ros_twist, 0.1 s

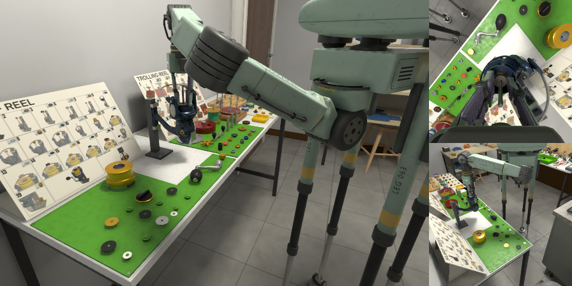R 469 -393 223, 0 0 -100, 98 -20 0, 25. Base. Camera 791 367 431, -46 -79 -41, -87 50 1

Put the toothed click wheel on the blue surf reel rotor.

twist: {linear: {x: 0.002, y: -0.004, z: 0.005}, angular: {x: 0.00, y: 0.00, z: 0.00}}
gripper: {position: 0.021}
cmd_vel: {linear: {x: 0.000, y: 0.000}, angular: {z: 0.00}}
